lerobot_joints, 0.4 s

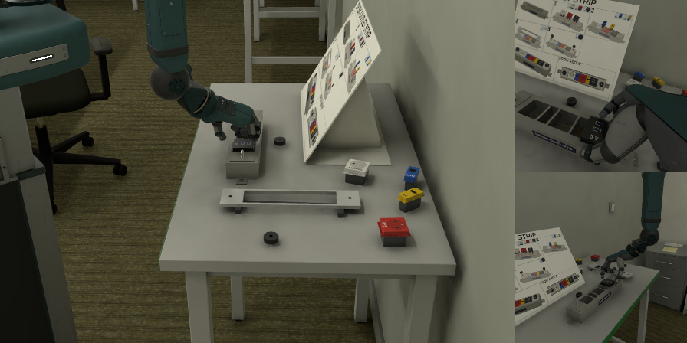R joints -82 67 114 -47 44, 101 517 920, -38 34 -86, 67 74 0, 35, tips 15 12 124, 15 82 125, 6 44 74. Torso joints 865. Base. Camera 1156 -211 1536, -71 52 -48, 60 80 -2
{"j1.pos": -81.7, "j2.pos": 66.7, "j3.pos": 114.2, "j4.pos": -47.2, "j5.pos": 44.2, "grip.pos": 37, "thumb_x.pos": 14.8, "thumb_y.pos": 12.3, "thumb_z.pos": 124.2, "index_x.pos": 14.7, "index_y.pos": 81.8, "index_z.pos": 124.9, "middle_x.pos": 6.2, "middle_y.pos": 43.6, "middle_z.pos": 73.7, "t1.pos": 865.0, "forward.pos": 0.0, "left.pos": 0.0, "turn_left.pos": 0.0}

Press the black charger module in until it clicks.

{"j1.pos": -83.3, "j2.pos": 68.5, "j3.pos": 115.9, "j4.pos": -50.6, "j5.pos": 44.5, "grip.pos": 37, "thumb_x.pos": 14.7, "thumb_y.pos": 12.4, "thumb_z.pos": 124.3, "index_x.pos": 14.6, "index_y.pos": 81.8, "index_z.pos": 124.8, "middle_x.pos": 6.2, "middle_y.pos": 43.8, "middle_z.pos": 73.7, "t1.pos": 865.0, "forward.pos": 0.3, "left.pos": 0.0, "turn_left.pos": 0.0}
